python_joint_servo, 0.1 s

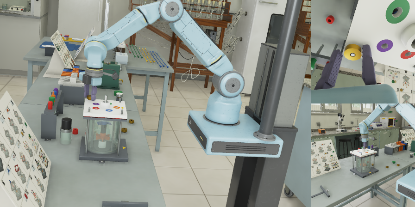R joints 0 42 8 87 -23 59 -40, 633 49 983, 0 0 -100, -56 83 0, 38. Torso joints 566. Base. Camera 664 1474 1421, -19 -94 -29, -98 16 12
arm.servo_j([0.008, 0.740, 0.146, 1.525, -0.401, 1.036, -0.691])
arm.gripper.move(0.038)
torso.move(0.566)
base.move(0.000, 0.000, 0.000)

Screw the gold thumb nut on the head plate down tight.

arm.servo_j([0.099, 0.739, 0.271, 1.552, -0.503, 1.032, -1.108])
